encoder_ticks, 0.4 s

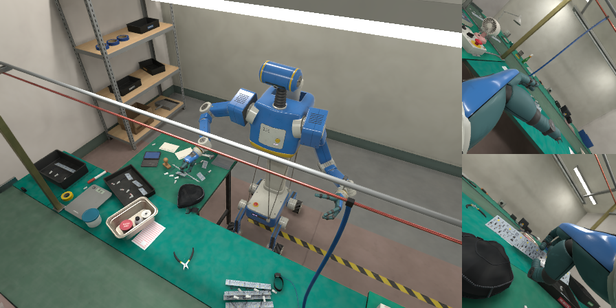R joints -20 65 -4 131 -14 -43 77, 502 -387 879, 61 -12 -79, 78 -12 62, 12, tips 17 28 107, 17 66 107, 6 45 63. L joints -18 18 39 122 97 -49 39, 443 391 990, 58 -81 10, -81 -58 5, 96, tips 15 12 123, 21 -106 124, 4 -106 125. Torso joints 553. Base. Camera 1356 394 2045, -65 -36 -67, -48 88 0
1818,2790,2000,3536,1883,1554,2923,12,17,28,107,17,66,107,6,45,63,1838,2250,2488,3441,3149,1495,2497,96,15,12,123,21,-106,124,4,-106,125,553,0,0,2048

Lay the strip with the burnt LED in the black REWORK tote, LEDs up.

1668,2730,2133,3522,1789,1638,2988,0,18,35,104,18,61,106,6,45,63,1838,2250,2487,3441,3148,1495,2497,96,15,12,123,21,-106,124,4,-106,125,553,0,0,2048
